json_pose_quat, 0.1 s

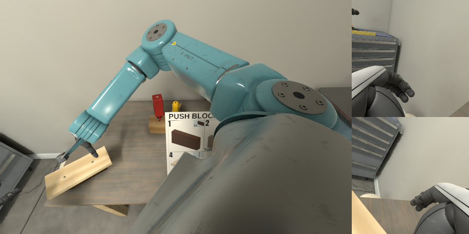R 517 -91 159, 10 11 -99, 99 -11 9, 96, tips 15 -12 123, 21 106 124, 4 106 126. L 540 122 203, 30 -75 -59, -94 -34 -5, 58, tips 15 -10 124, 21 -83 125, 4 -84 125. Base. Head -55 49. Camera 91 -64 626, 37 -54 -76, -82 -57 0
{"right": {"position": [0.517, -0.091, 0.159], "rotation": [0.005, -0.742, -0.667, -0.075], "gripper": 0.096, "thumb": [0.015, -0.012, 0.123], "index": [0.021, 0.106, 0.124], "middle": [0.004, 0.106, 0.126]}, "left": {"position": [0.540, 0.122, 0.203], "rotation": [0.241, 0.724, -0.522, 0.381], "gripper": 0.058, "thumb": [0.015, -0.010, 0.124], "index": [0.021, -0.083, 0.125], "middle": [0.004, -0.084, 0.125]}, "base": [0.000, 0.000, 0.000], "head": [-0.965, 0.862]}

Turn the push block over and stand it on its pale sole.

{"right": {"position": [0.510, -0.041, 0.140], "rotation": [0.028, -0.790, -0.610, -0.063], "middle": [0.004, 0.106, 0.125]}, "left": {"position": [0.544, 0.135, 0.209], "rotation": [0.256, 0.727, -0.484, 0.414], "gripper": 0.059, "middle": [0.004, -0.083, 0.125]}}
